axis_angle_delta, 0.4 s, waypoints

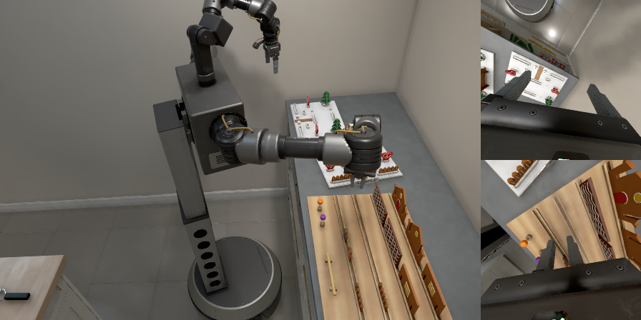R 516 -298 168, 0 0 -100, 83 -56 0, 24. L 443 452 334, 0 0 -100, 0 100 0, 110. Base. Camera -78 -1097 1189, 14 73 -67, 96 -27 -10

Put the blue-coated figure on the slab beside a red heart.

right position: 0.1 0.3 0.0; rotation: -0.99 0.12 0.01 0.1
left position: -0.3 0.3 -0.1; rotation: -0.72 -0.69 0.08 0.1
base: 0.0 0.0 -2.2
